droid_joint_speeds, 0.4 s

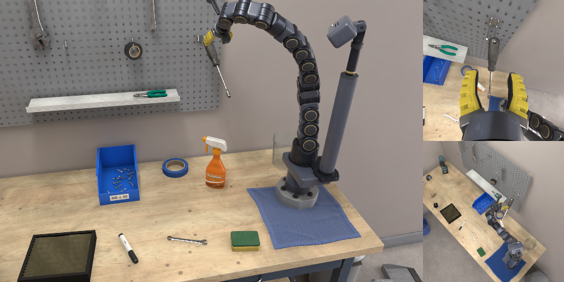R joints 16 4 -13 10 -29 39 -126, 317 -130 614, -4 -77 -64, -98 -9 18, 51. Camera 617 1021 972, -21 -82 -53, -97 23 3

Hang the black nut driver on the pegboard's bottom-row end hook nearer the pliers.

done
